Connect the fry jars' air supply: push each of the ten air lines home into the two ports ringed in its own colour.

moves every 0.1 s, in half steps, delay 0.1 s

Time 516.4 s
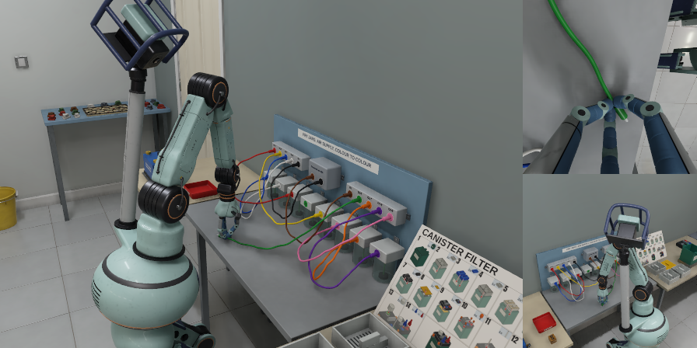C521 R470713629498600497400498500000t500498647i510506645m493504648e459568604

R501478498t500540461i459476451m545474438
R500462500t500537467i462477459m543474447
R499454502t500533473i466480468m539476457
R497462501t500528479i471483476m535479467
R500472500t500526481i474484478m533480470
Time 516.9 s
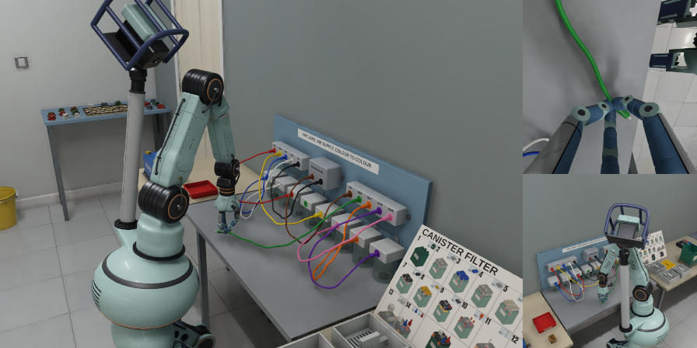C521 R470705628498600497400498500000t500498647i509506645m494504648e455563598

R500486500t500530477i469482473m537478464
Rt500534472i466480466m540477456
Rt500537467i463478460m543475449
Rt500539463i460476454m545474442
Rt500540461i459476451m545473438
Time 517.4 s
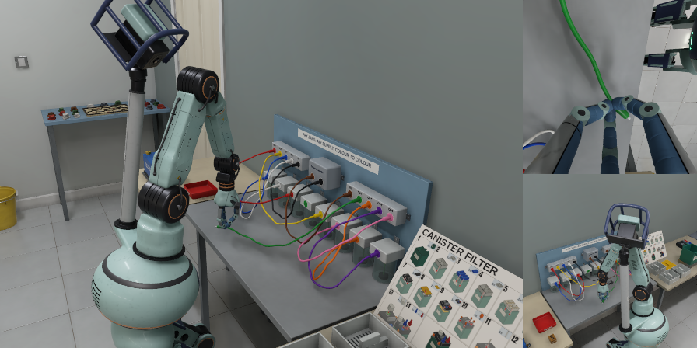C521 R469702628498600496400498500000t500498647i509506645m494504648e453562595

hold
hold
hold
hold
hold
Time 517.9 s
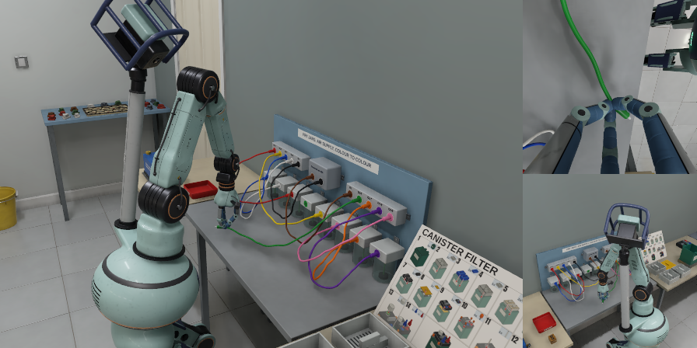C521 R469702628498600496400498500000t500498647i509506645m494504648e453562595

hold
hold
hold
hold
hold
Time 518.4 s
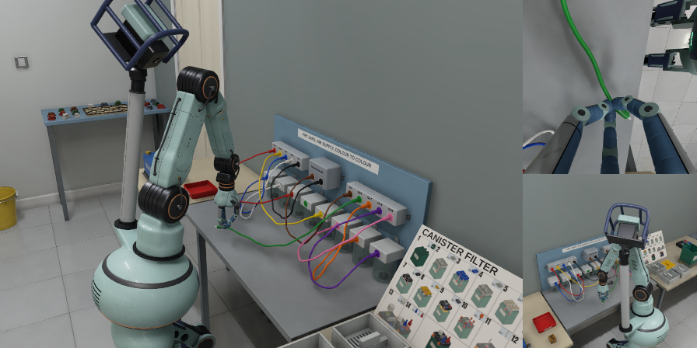C521 R469702628498600496400498500000t500499647i509506645m494504648e453562595

hold
hold
hold
hold
hold
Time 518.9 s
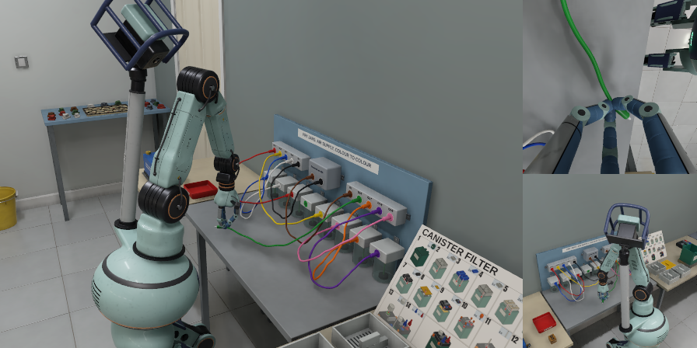C521 R469702628498600496400498500000t500499647i509506645m494504648e453562595

hold
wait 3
Rt500540461
hold
hold
hold
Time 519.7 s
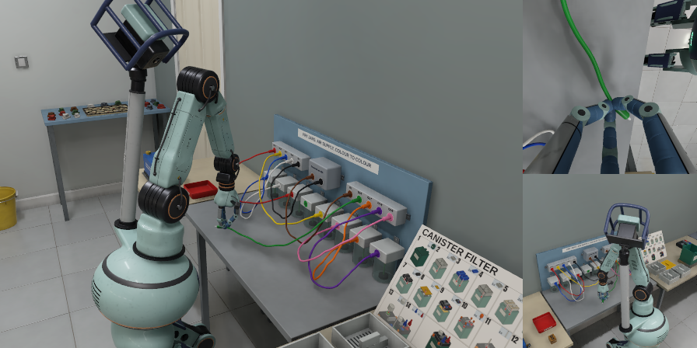C521 R469702628498600496400498500000t500499647i509506645m494504648e453562595

hold
hold
hold
hold
hold
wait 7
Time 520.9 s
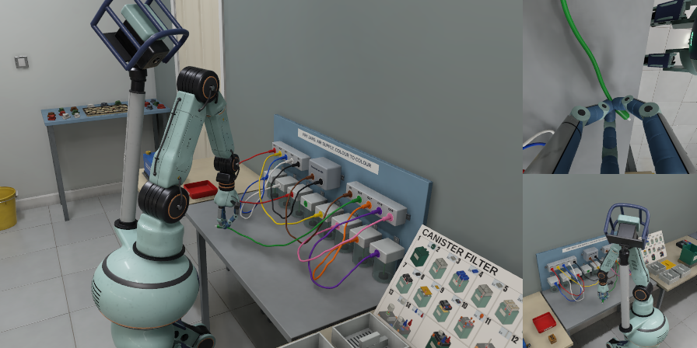C521 R469702628498600496400498500000t500499647i509506645m493504648e453562595

hold
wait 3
Rm546474438
hold
hold
hold
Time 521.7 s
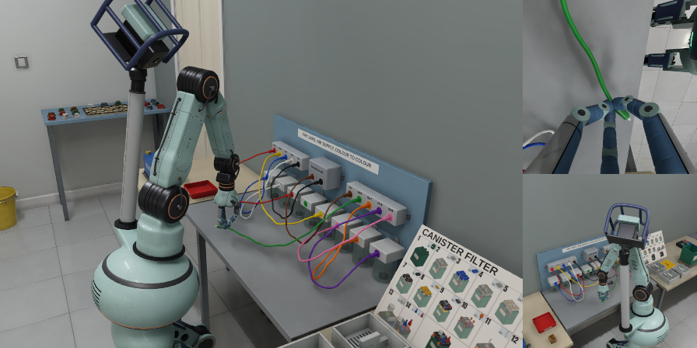C521 R469702628498600496400498500000t500499646i509506645m493504648e453562595

hold
hold
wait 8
R511482505
R520466510500504500500
R521462511503518499500
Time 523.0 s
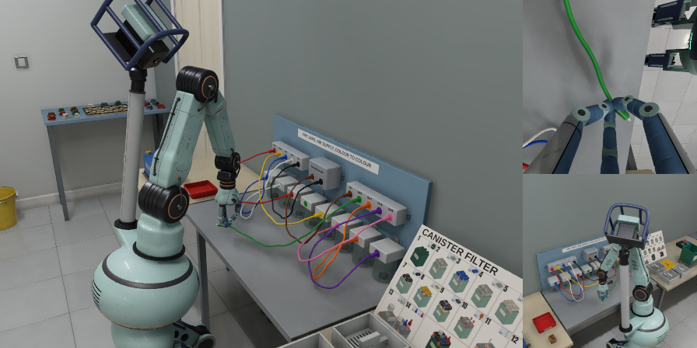C521 R472698630498600497400498502000t500499646i509506645m493504648e451560592

R521468508504530500500
R521470508505536498500
R520470510505538498500
R521470508505536498500
R521472506505536498500
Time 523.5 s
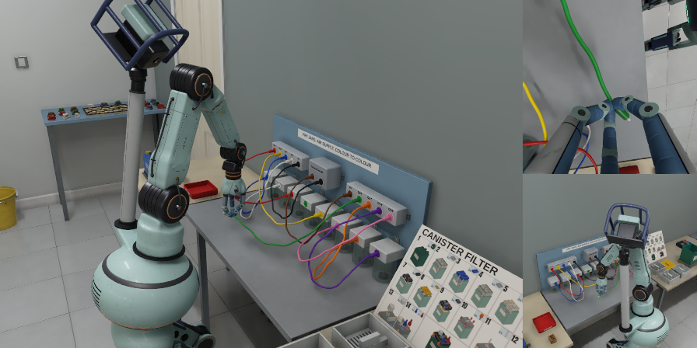C521 R477689632499600502406499533000t500499646i509506645m493504648e448558586

R522472509505536498500
R525474508505536498500
R528476507504536496500
R530476508504536496500
R527478509504536496500
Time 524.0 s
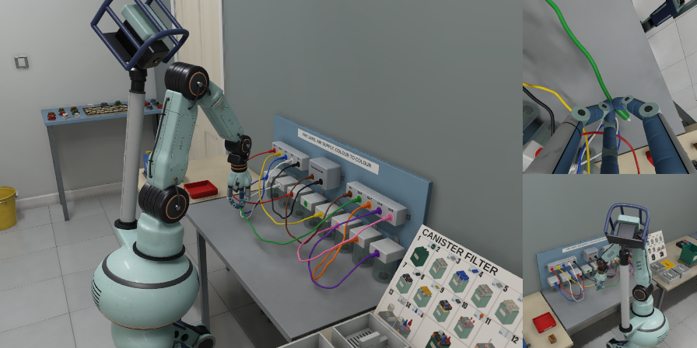C521 R484682634503600507423498563000t500499646i509506645m493503648e446557582

R530480508504536496500
R532482507503536495500
R532484507503536495500
R532484507503536495500
R532484507503536495500
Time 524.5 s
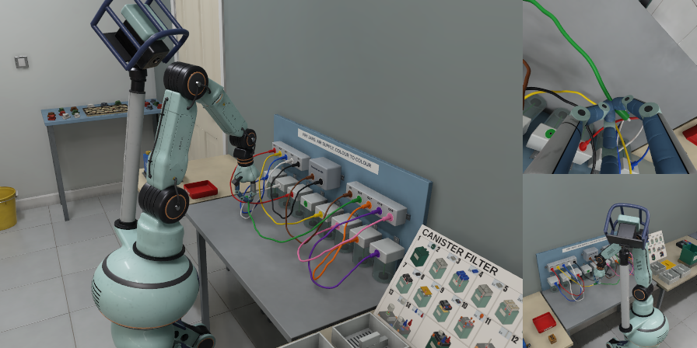C521 R492677636510599508446499584000t500499646i509506645m493503648e446556581

R532484507503536495500
R532484507503536495500
R532486507501534494500
R534490508501536494500t500538464i460476455m545475442
R535492511501536494500t500534470i464479463m542476452
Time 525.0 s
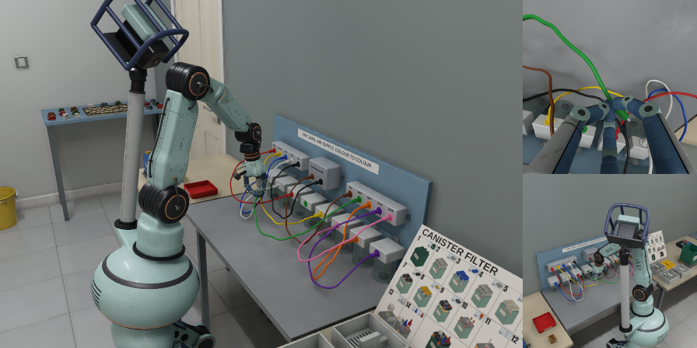C521 R502673639518598505481498598000t500499646i509506645m493503648e447557583

R535494511501538494500t500530477i469481472m538479462
R535498511498538495500t500525482i474484479m533482471
R535502511498536495500t500522485i478487484m529484476
R535506511499536493500
R534508513499536493500m530484476
